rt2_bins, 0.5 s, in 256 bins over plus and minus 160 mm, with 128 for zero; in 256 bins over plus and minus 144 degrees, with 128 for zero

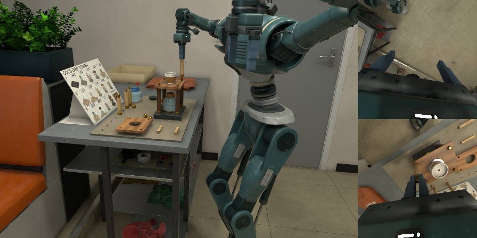R 252 -380 313, 0 0 -100, 61 79 1, 9. L 290 420 413, 0 0 -100, 0 100 0, 110. Base. Camera 632 1150 534, -22 -91 -34, -97 23 2

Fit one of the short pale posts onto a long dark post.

0 128 128 119 128 129 128 255 128 128 128 128 128 128 0 128 128 128
